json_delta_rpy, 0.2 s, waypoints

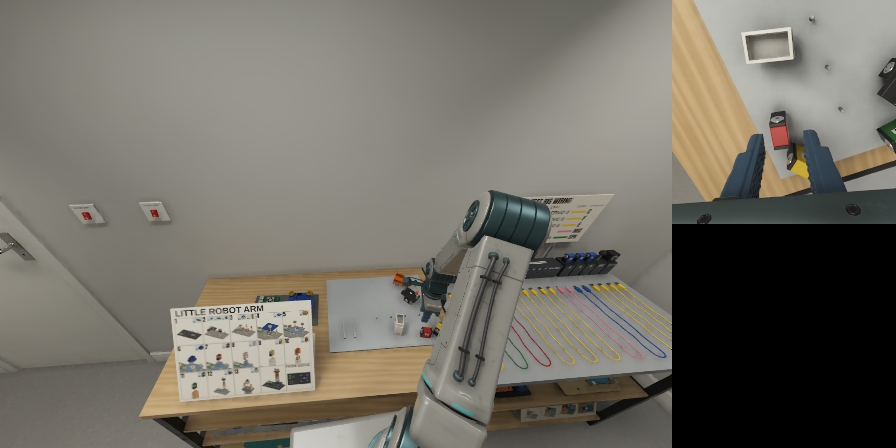R 447 -237 127, -1 0 -100, 94 -34 -1, 32. Base. Camera 10 139 858, 81 -10 -57, -12 -99 0

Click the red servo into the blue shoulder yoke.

{"arm": {"position": {"x": -14.8, "y": -20.4, "z": -20.0}, "rotation": {"roll": 0.0, "pitch": 0.0, "yaw": 3.9}}}
